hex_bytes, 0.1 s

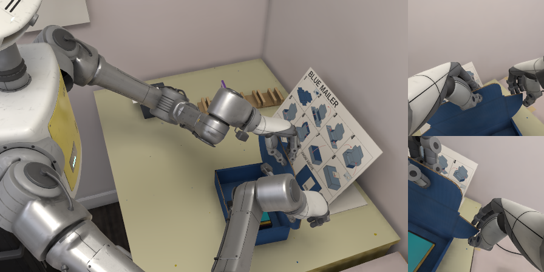R 259 886 589, -4 98 17, 98 0 20, 29, tips 15 28 135, 25 73 136, 6 73 136, -11 74 131. L 225 798 707, 30 93 -22, -94 24 -23, 0, tips 17 -42 133, 24 -55 135, 7 -56 134, -11 -56 132. Base. Camera 1074, 0 71 71, 100 -1 0

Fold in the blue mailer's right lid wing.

7F27CA7FF800800800B888008008008008008008008008008008008008007FD803800800800FFF800800800800800800800800800800800800800800800
